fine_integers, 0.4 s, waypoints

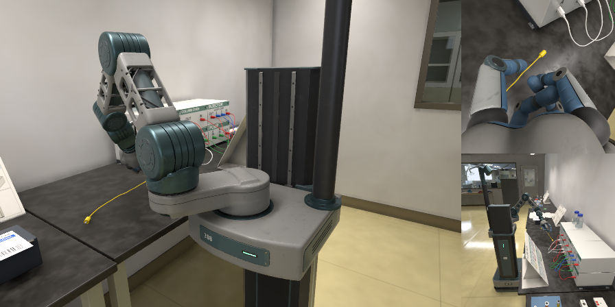R -60 -531 884, -57 -39 -72, -30 92 -25, 9, tips 0 -41 158, 3 0 151, 0 -13 138, 23 0 98. Base. Camera 607 357 1250, -78 -55 -29, -57 82 -2
-6005,-53072,88420,2690,-24128,4542,902,0,-4131,15751,285,0,15110,0,-1329,13765,2328,0,9791,0,0,0

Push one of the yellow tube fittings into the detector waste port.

-12100,-55936,85354,999,-24089,3939,1681,0,-4125,15754,-1194,0,13924,0,-567,14447,2325,0,9778,56,-1,-10
